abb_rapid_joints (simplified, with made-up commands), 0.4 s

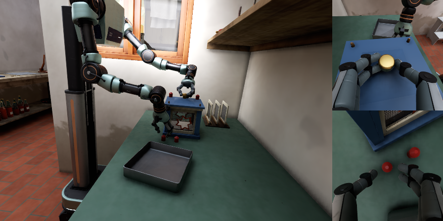R joints 5 9 77 29 -75 19, 473 -225 55, 14 33 -93, 91 -42 -2, 41, tips 0 -29 146, 12 28 147, -12 30 148. L joints 42 -9 40 49 -89 -8, 576 -48 240, -16 -81 -56, -98 19 1, 22, tips 0 20 145, 12 -21 147, -12 -18 145. Torso joints 871. Base. Camera 535 -1093 437, -6 96 -28, 99 8 7
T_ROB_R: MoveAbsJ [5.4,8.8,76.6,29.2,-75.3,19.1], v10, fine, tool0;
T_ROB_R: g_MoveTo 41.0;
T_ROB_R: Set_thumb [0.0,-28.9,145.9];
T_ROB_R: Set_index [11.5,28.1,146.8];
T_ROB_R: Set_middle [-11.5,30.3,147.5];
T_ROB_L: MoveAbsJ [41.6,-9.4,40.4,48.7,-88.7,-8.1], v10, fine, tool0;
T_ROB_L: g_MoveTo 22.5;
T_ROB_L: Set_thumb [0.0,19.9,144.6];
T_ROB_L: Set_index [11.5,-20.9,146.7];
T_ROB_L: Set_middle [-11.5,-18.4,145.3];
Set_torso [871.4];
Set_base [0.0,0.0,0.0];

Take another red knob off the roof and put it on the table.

T_ROB_R: MoveAbsJ [3.8,8.5,86.2,26.8,-82.0,23.8], v150, fine, tool0;
T_ROB_R: g_MoveTo 41.9;
T_ROB_R: Set_thumb [0.0,-29.7,146.0];
T_ROB_R: Set_index [11.5,28.8,146.7];
T_ROB_R: Set_middle [-11.5,29.1,146.8];
T_ROB_L: MoveAbsJ [40.1,-8.8,46.9,49.0,-92.0,-4.5], v80, fine, tool0;
T_ROB_L: g_MoveTo 33.0;
T_ROB_L: Set_thumb [0.0,25.9,144.7];
T_ROB_L: Set_index [11.5,-25.8,146.7];
T_ROB_L: Set_middle [-11.5,-24.6,145.7];
Set_base [-0.1,0.1,0.0];
